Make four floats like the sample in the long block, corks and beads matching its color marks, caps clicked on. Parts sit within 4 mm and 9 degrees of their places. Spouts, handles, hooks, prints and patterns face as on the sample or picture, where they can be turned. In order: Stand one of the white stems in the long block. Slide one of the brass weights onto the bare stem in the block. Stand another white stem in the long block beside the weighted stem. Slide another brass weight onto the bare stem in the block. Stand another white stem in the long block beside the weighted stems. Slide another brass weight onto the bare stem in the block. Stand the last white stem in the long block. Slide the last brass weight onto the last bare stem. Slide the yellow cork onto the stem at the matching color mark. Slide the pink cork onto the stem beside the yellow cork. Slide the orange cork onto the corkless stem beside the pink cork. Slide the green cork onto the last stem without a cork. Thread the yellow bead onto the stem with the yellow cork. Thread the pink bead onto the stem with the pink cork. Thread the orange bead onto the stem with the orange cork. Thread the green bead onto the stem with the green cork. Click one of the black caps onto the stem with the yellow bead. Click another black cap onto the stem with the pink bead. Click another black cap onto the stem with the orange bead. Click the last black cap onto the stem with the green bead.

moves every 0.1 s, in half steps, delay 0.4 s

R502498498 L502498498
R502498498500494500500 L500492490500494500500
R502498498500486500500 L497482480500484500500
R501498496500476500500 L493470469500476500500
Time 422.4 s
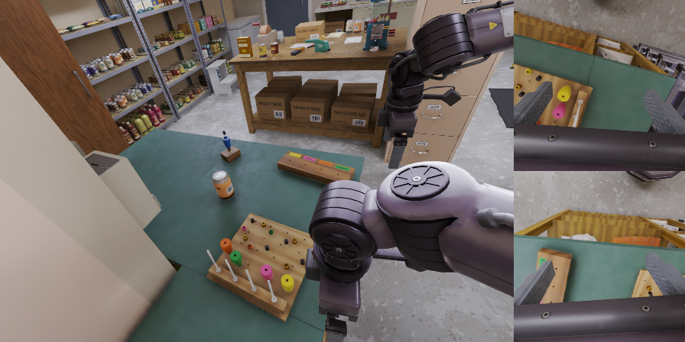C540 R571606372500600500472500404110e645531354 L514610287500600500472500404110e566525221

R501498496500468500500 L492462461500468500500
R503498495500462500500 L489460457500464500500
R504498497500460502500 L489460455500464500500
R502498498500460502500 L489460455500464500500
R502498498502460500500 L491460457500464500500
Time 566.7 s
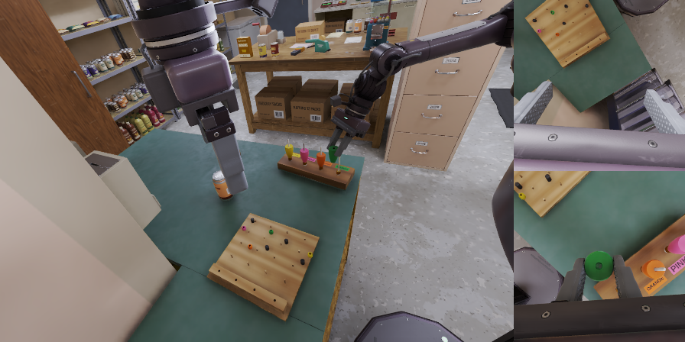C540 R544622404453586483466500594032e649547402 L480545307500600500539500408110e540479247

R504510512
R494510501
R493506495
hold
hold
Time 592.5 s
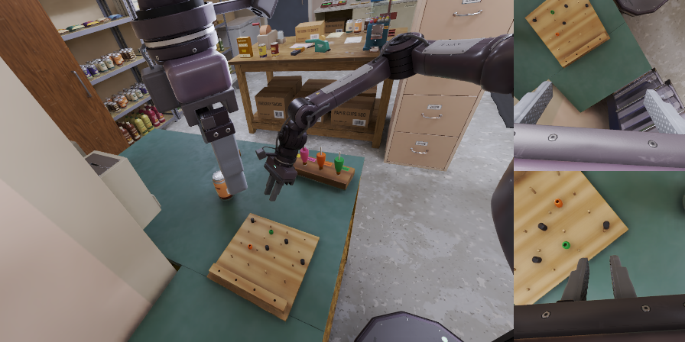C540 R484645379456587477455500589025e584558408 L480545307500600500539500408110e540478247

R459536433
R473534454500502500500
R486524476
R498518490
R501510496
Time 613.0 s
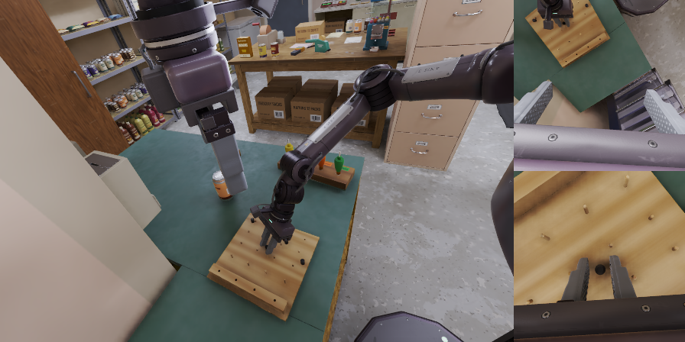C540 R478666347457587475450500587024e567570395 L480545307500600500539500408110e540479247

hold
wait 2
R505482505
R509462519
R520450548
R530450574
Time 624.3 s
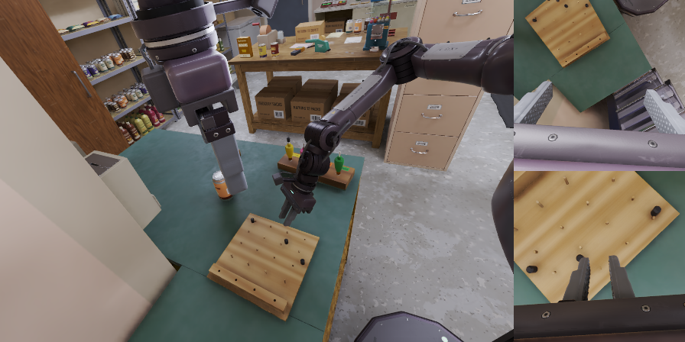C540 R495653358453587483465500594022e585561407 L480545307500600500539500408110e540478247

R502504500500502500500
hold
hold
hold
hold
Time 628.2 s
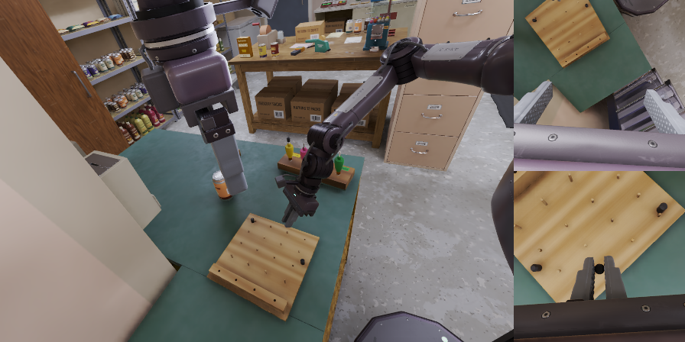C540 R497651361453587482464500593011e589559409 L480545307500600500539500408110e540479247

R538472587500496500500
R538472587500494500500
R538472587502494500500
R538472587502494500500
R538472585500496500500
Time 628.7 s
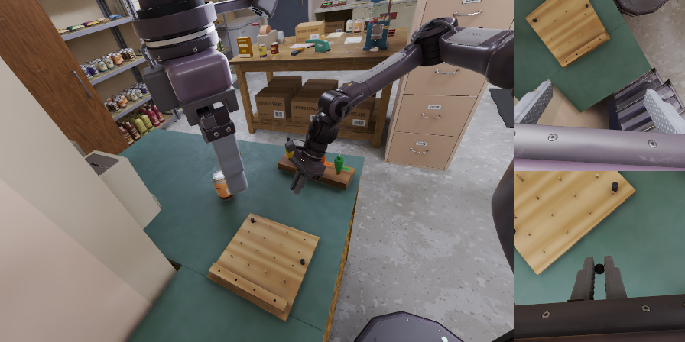C540 R507642385454586480460500592011e608553413 L480545307500600500539500408110e540479247

R538472585500496500500
R538472587500494498500
R538472585500494498500
R532476578502496500500
R527482567502496500500e483492505
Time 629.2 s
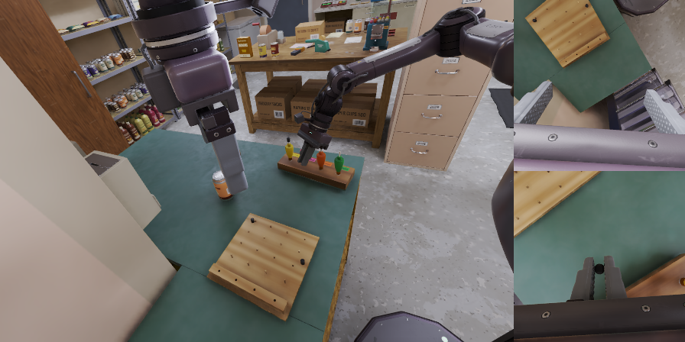C540 R517634410455586477455500589011e620550412 L480545307500600500539500408110e540479247

R515488546e477490506
R506494527
R502502512
R498504502500498500500
hold
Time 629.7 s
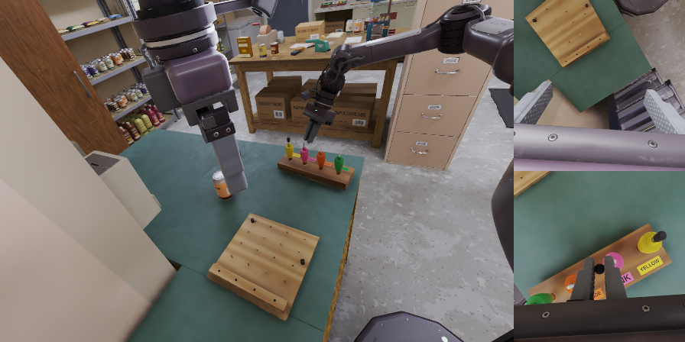C540 R527628433456586475451500587011e620548412 L480545307500600500539500408110e540479247

hold
hold
hold
hold
hold
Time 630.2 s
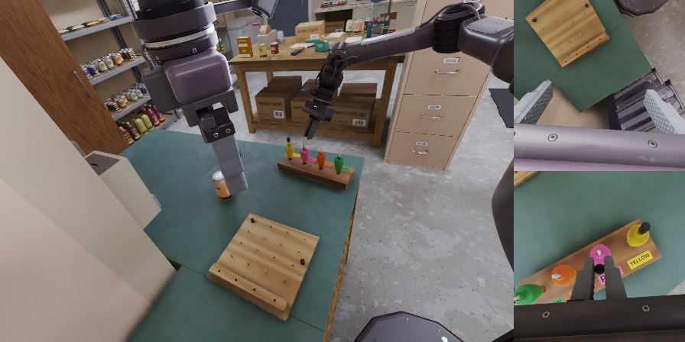C540 R527628438457586475450500586011e617548413 L480545307500600500539500408110e540478246

R501496496
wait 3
R488500490
R477500483
R477502483
R484504486
R493506491
R499508496
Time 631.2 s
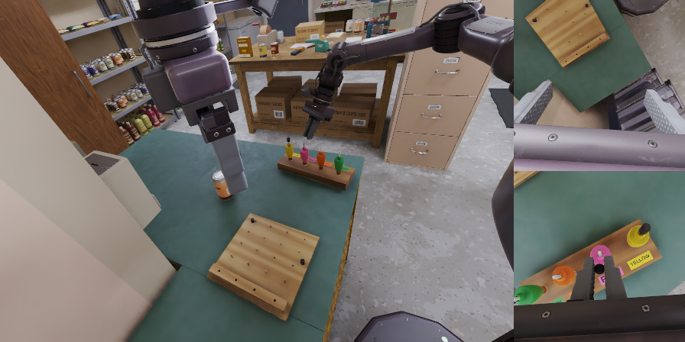C540 R526628437457586475450500586011e617548413 L480545307500600500539500408110e540478247

R502510498
R501510496
R501512496
R502514498
R502514498
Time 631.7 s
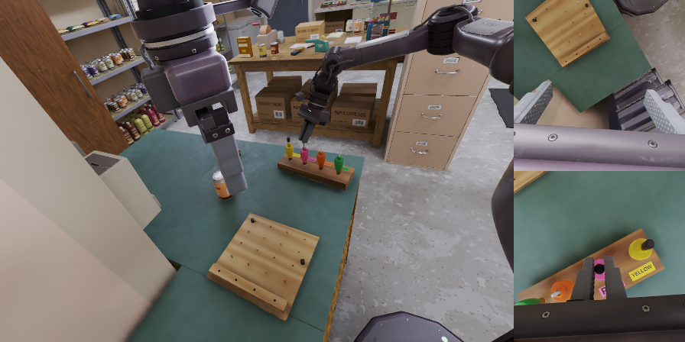C540 R522630435457587475450500586011e614548413 L480545307500600500539500408110e540478247

R503516495
R506522497
R504526499
R506530499
R508532497
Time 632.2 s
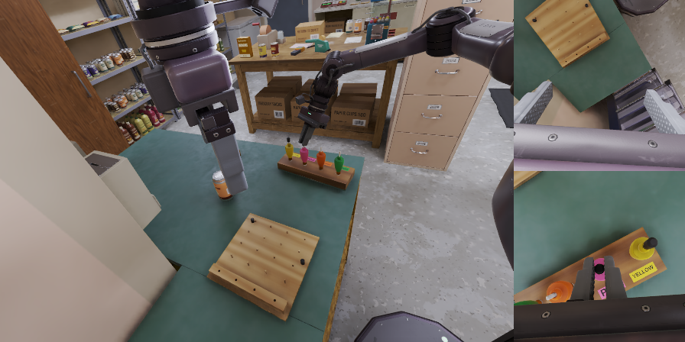C540 R521633435456586475449500586011e613549413 L480545306500600500539500408110e540478247

R508530497
R508526497
R508516499
R510506498
R506496497
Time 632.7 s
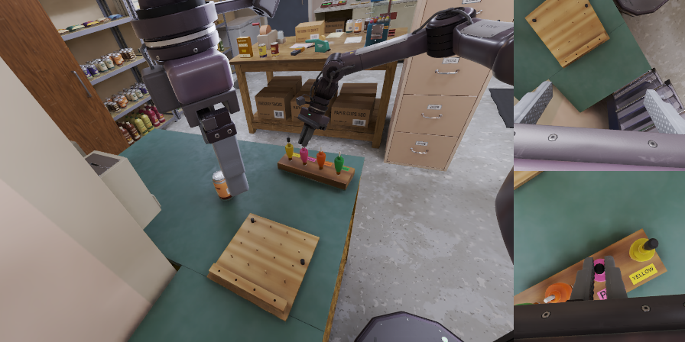C540 R521634435455585474450499586012e613550413 L481545306500600500539500408110e540478247

R506484497
R503478495
R503476493
R503482495
hold
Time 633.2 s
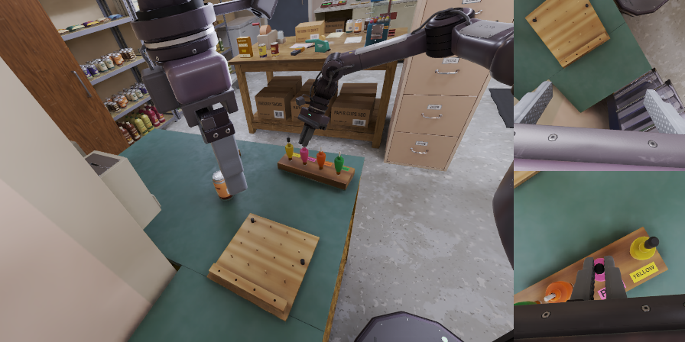C540 R521634435456586474450500586011e613550413 L480545307500600500539500408110e540479247

hold
hold
hold
hold
hold
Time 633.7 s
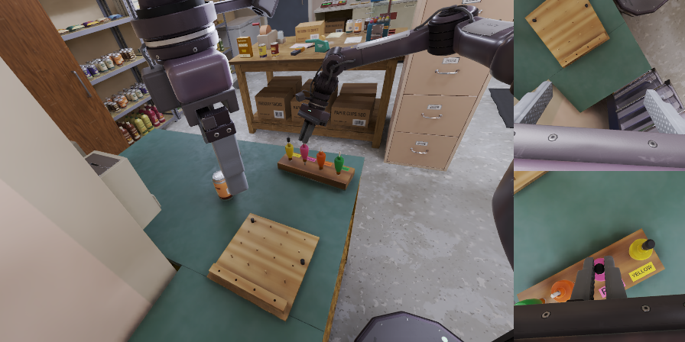C540 R522630435456586475450500586011e614549413 L480545306500600500539500408110e540478246

hold
R504498497
hold
hold
R504506497
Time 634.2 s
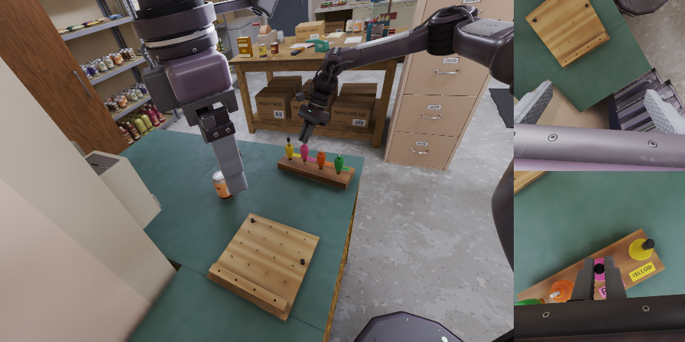C540 R521630435456586474450500586011e614549413 L480545307500600500539500408110e540478246

R504512497
R501514496
R501512496502502500511
R502506498
R502500498
hold
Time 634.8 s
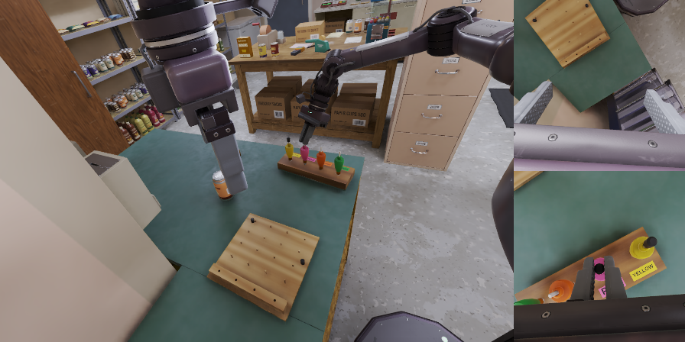C540 R522632435456586474450500586011e614549413 L480545307500600500539500408110e540478247

hold
hold
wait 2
R500498498
hold
hold
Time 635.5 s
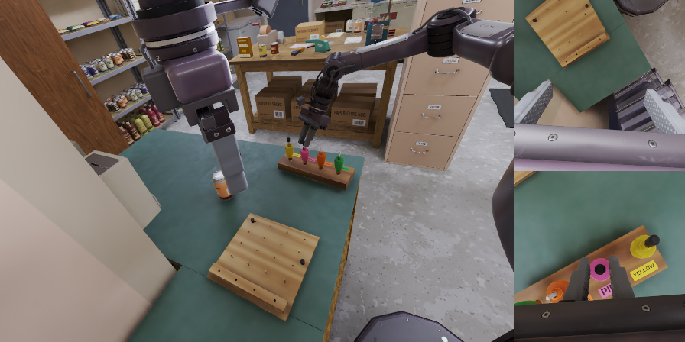C540 R522634435456587475450500587022e614549413 L480545307500600500539500408110e540478247

hold
R501478496
R501458492
R499454478
R496462458
R490484433
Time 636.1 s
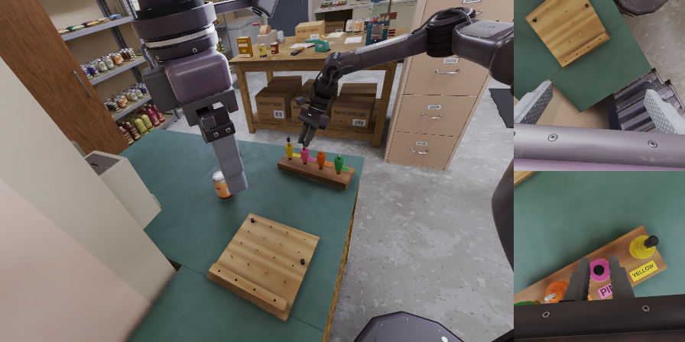C540 R522634435456587475450500587022e614550413 L480545307500600500539500408110e540478247

R484504411
R482520400
R482528398
R484530399
R484530399e480502503
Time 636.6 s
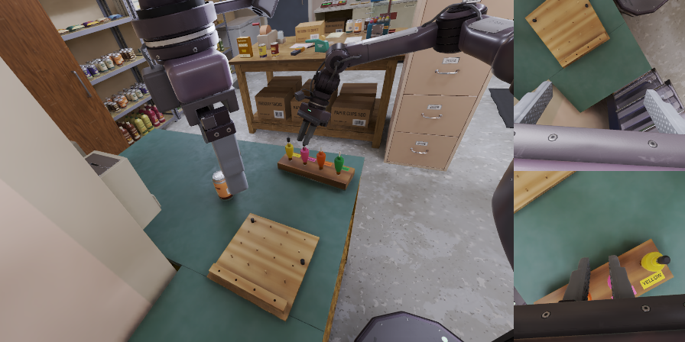C540 R520626424456587476450499587022e618548413 L480545307500600500539500408110e540478246

R484530399
R482528400
R484530399
R482530400
R482530400
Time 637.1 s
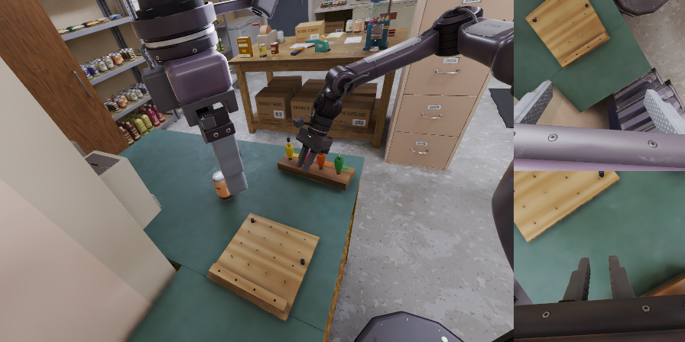C540 R515634396456587476450499587022e617550413 L480545307500600500539500408110e540478247

R484530399
R484530399e432520490
R484530399
R481530402
R483534403
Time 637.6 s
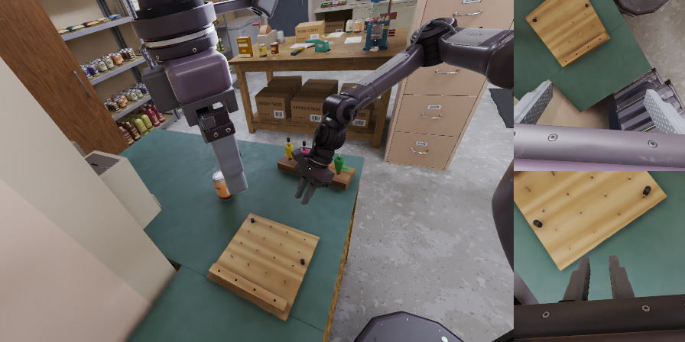C540 R510643369456587475450500587022e606554413 L480545307500600500539500408110e540478247

R487538413
R489540427
R493534453
R498526474
R500516490
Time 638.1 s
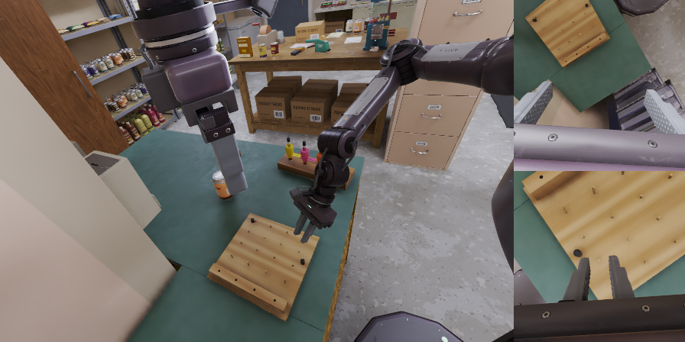C540 R505652342456587475450500587022e587561408 L480545307500600500539500408110e540479247

R501510496
R502504498
hold
hold
R502508500
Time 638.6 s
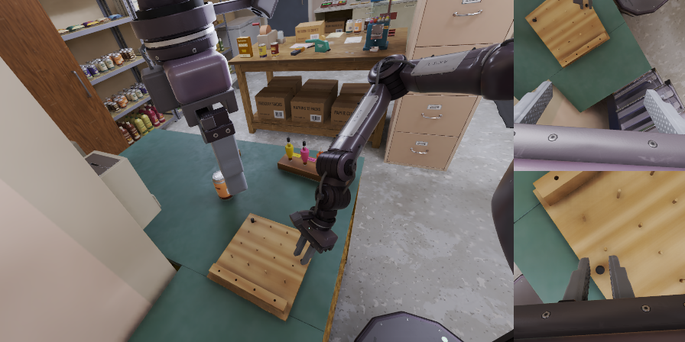C540 R503660333456587476450499587022e578568403 L480545307500600500539500408110e540479247

R502520500500498500500
R504522497
R502518498
R502512498
R502506498
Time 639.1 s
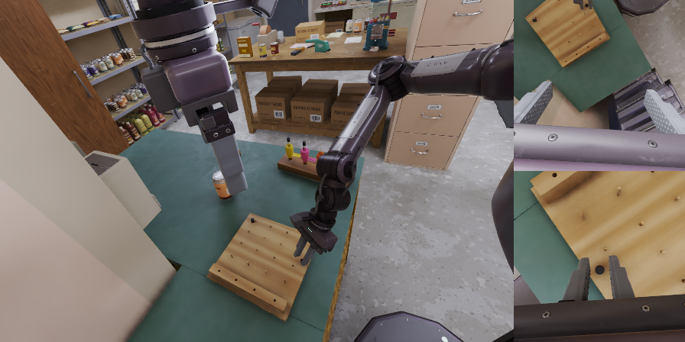C540 R503662333456587475450500587022e578569403 L480545307500600500539500408110e540479247

hold
hold
R502498498500500500478
hold
hold
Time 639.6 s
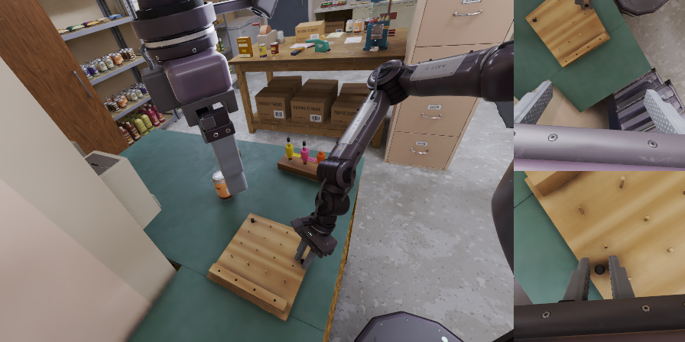C540 R503666333457587475450500586022e578571402 L480545307500600500539500408110e540479247

hold
R500500500
hold
hold
R502500498
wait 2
R505482507e501484506
R511462521
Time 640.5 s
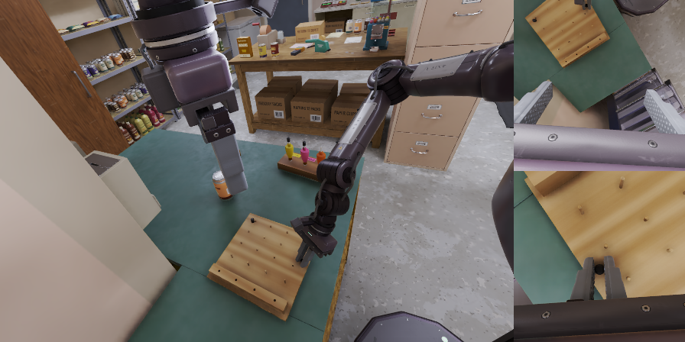C540 R503666333457587475450500586011e578571402 L480545307500600500539500408110e540479247

R521450545500496500500
R533448572500494500500
R538450585500494500500
R540458591500492500500
R540462591500492500500
R540464591500492500500
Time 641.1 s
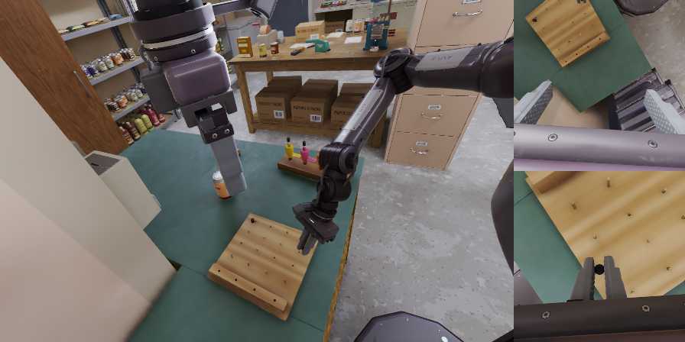C540 R506658341457587474448500585011e583565406 L480545306500600500539500408110e540479247

R541464593500492498500
R541464593500494498500
R541464593500494500500
R539466593500492500500
R541466593500492500500
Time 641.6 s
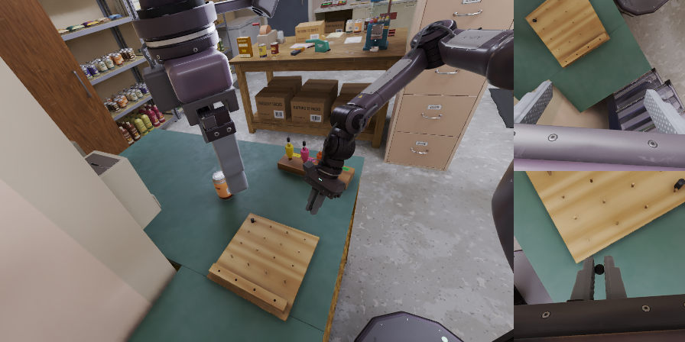C540 R518647367459586471442500581011e607555413 L480545307500600500539500408110e540479247

R540464591502494500500
R540464591502494500500
R539464593500492500500
R541464593500492498500
R538466591500492498500
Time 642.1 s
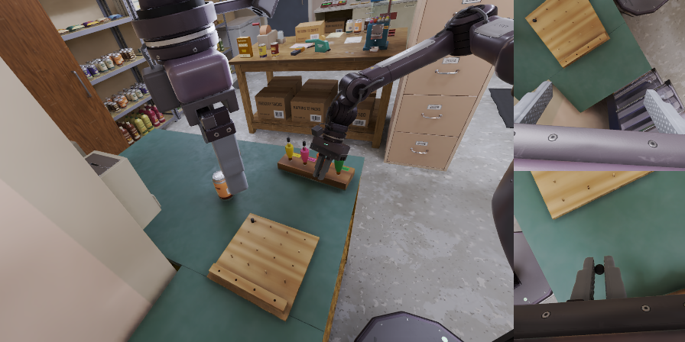C540 R529637394461586468437500577011e625550411 L480545307500600500539500408110e540479247

R533472584502494500500
R525478571502494500500
R513492545
R499506518500496500500
R494510501e480494503
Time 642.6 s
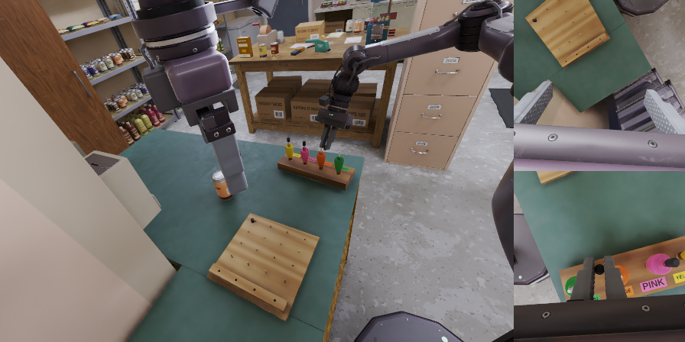C540 R539628420463586465432500573011e630549410 L480545307500600500539500408110e540479247

R493506493502500500500
hold
hold
hold
hold
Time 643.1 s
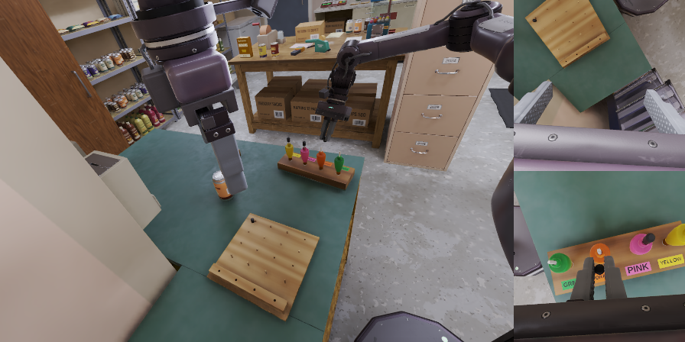C540 R540628429465586464429500570011e625548411 L480545307500600500539500408110e540479247

R492500487
R482502478
R482502478
R487502482
R494506489
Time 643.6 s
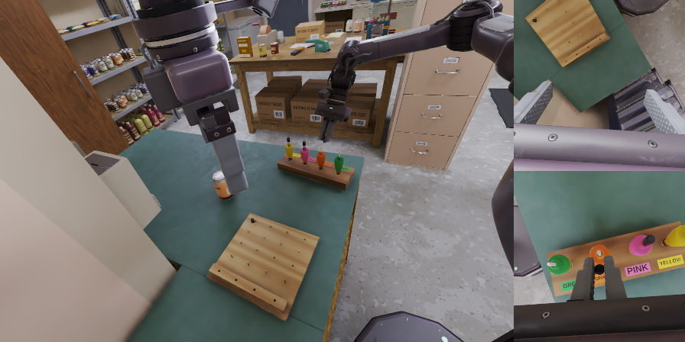C540 R540628428464587465429500571011e626548411 L480545307500600500539500408110e540479247

R499508494
R502510498
R502510498
R502512498
R502514498
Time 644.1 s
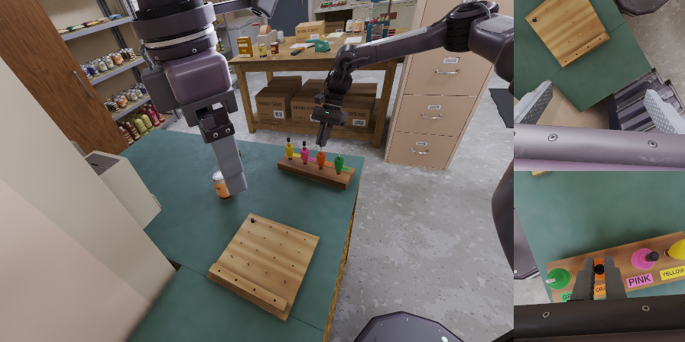C540 R536630424465587465429500571011e624548412 L480545307500600500539500408110e540479247

R501514496
R503516495
R504522497
R504528497
R506530497
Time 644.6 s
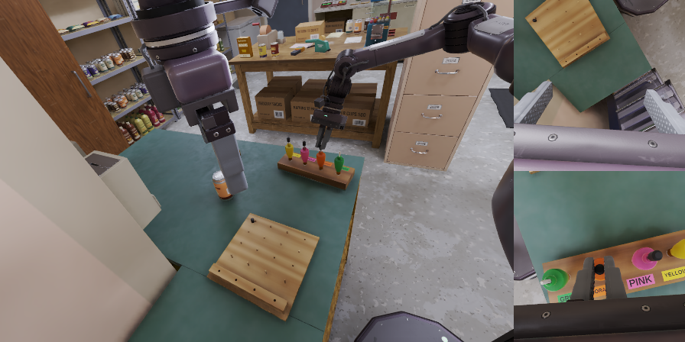C540 R536633424464586465429499571011e623549412 L480545307500600500539500408110e540478247

R508530499
R508530499
R508528497
R510518496
R510508496
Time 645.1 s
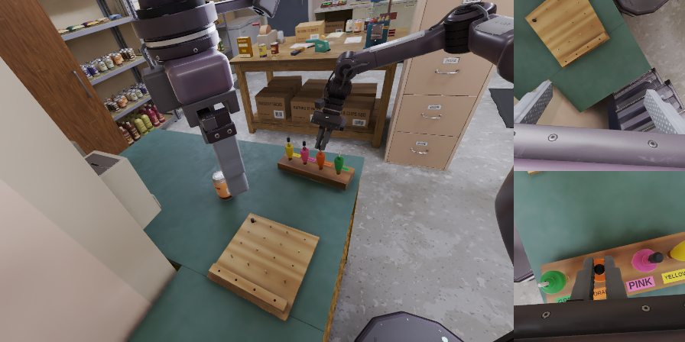C540 R535634424463586464429498571012e622549412 L481545306500600500539500408110e540479247

R506498499
R504486497
R503478495
R503476495
R503484495
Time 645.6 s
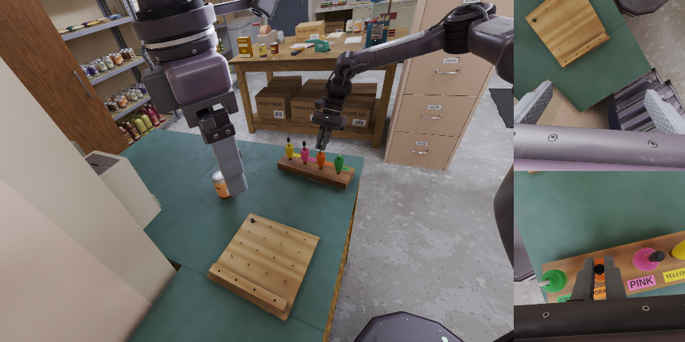C540 R536634424464586464429499571011e623549412 L480545307500600500539500408110e540479247

R504492497
hold
hold
hold
hold
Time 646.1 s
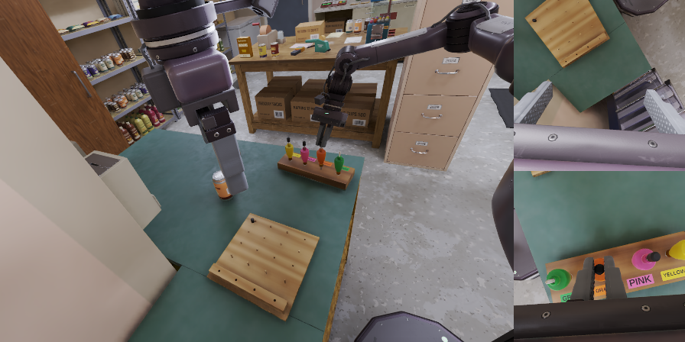C540 R536630424464586465429500571011e624548412 L480545306500600500539500408110e540478247

hold
hold
R502504498
R502512498
R502514498
R502510498500500500511
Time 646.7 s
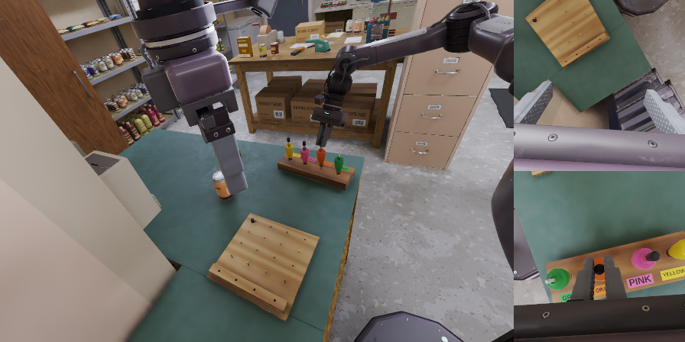C540 R536630424464586464429500571011e624548412 L480545307500600500539500408110e540479247

R502504498
R502502498
hold
R501498496
hold
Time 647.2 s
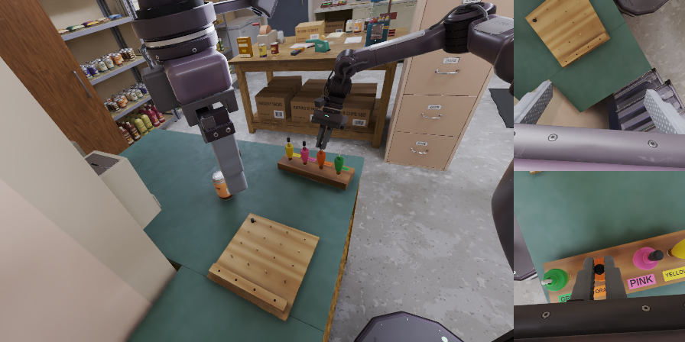C540 R536633424464586464429500571011e623549412 L480545307500600500539500408110e540479247

hold
R497476494
R493458491500504500500
R477458479500510500500
R457468468500516500500
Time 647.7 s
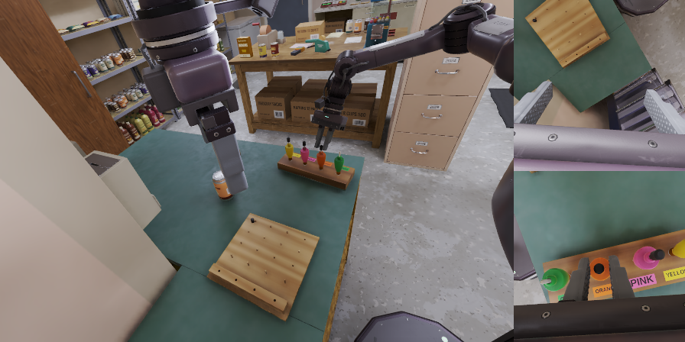C540 R536634424464586464429500571022e623549412 L480545307500600500539500408110e540479247

R436494453500524500500
R421520446502530500500
R416532440500534500500
R416536440500534500500
R416538440500534500500e434508502
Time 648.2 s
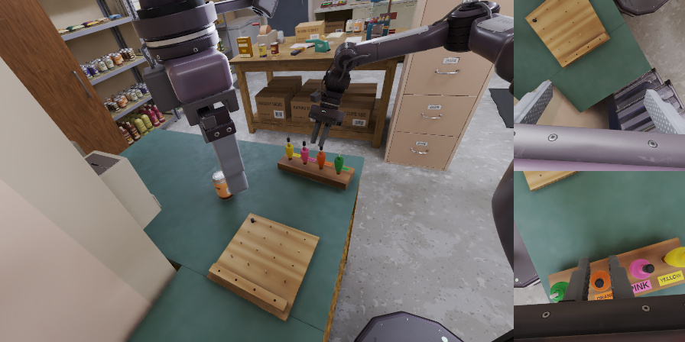C540 R531626421462586467434500576022e624548412 L480545307500600500539500408110e540479247

R416538440500534502500e425512499
R418536442502532502500
R418538442502532500500
R416538442500534500500
R418538442500534502500
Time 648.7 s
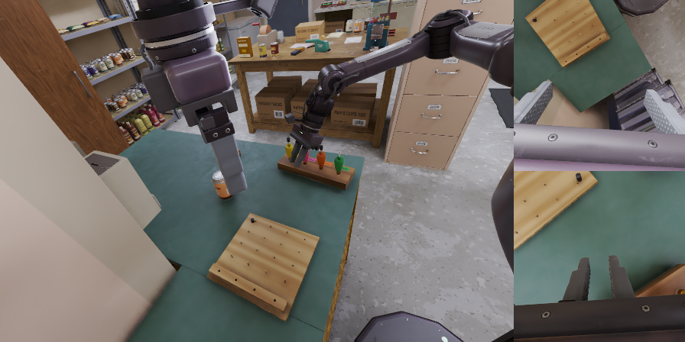C540 R507635405455587480461501592022e611550413 L480545307500600500539500408110e540479247

R420538442502532502500
R422538443502532500500
R429542448500530500500
R441544457500524502500
R463538471502516502500
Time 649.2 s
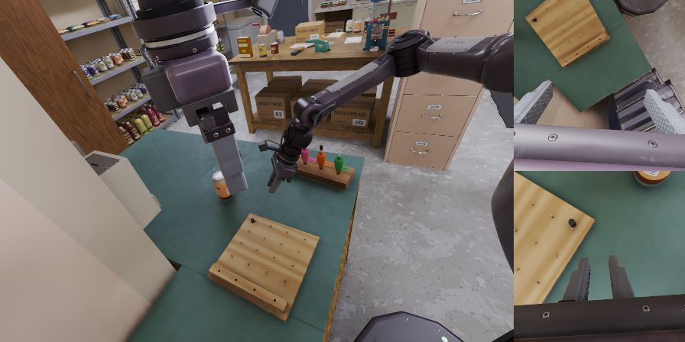C540 R484646389450587495491501600022e587558409 L480545307500600500539500408110e540478247

R484530486502508500500
R495518495
R500510498
R502504500
hold
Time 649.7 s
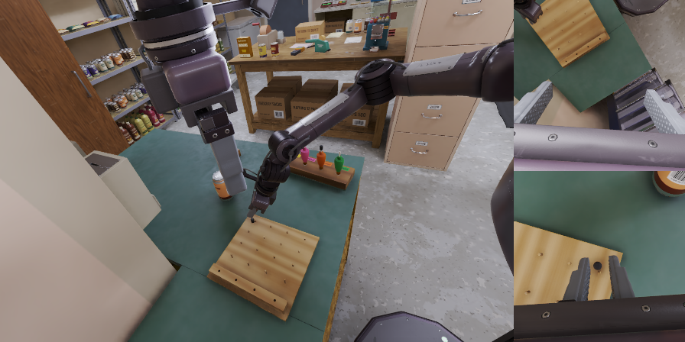C540 R466657377451587508516500599022e567567396 L480545306500600500539500408110e540478247

R502498498
R502498498500502500500
hold
hold
hold
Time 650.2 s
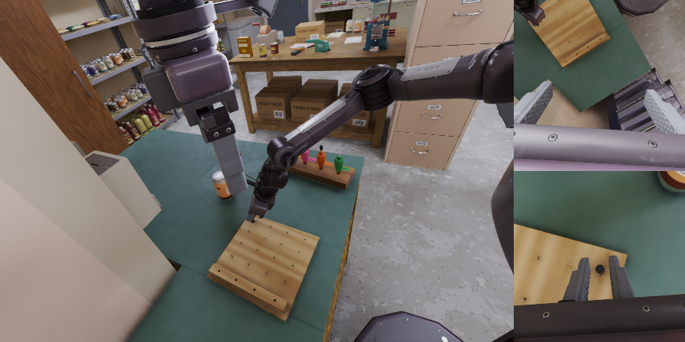C540 R465661376451587509517500599022e565569394 L480545307500600500539500408110e540478247

hold
hold
hold
R502498500
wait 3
R502508498
R504518497
R503520495
R502516498
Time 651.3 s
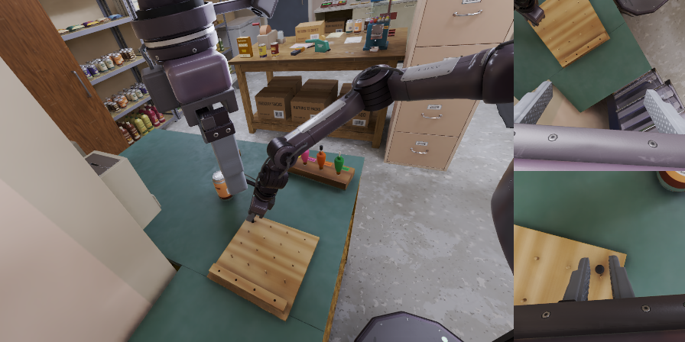C540 R465661377451587509518500598022e565569394 L480545307500600500539500408110e540478247

R502512498
R502508498
hold
hold
R502498498500498500478
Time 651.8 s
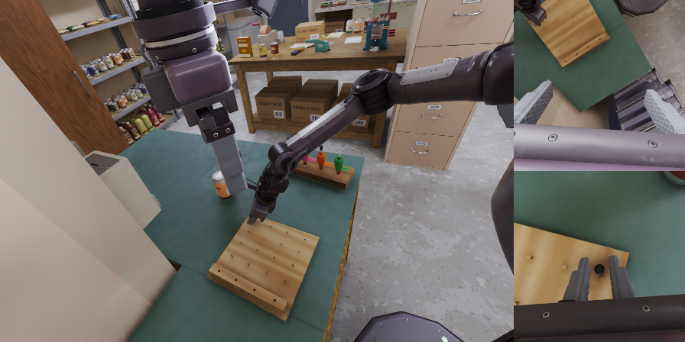C540 R466665376451587509518500598022e564571393 L480545307500600500539500408110e540478247

hold
hold
hold
hold
hold
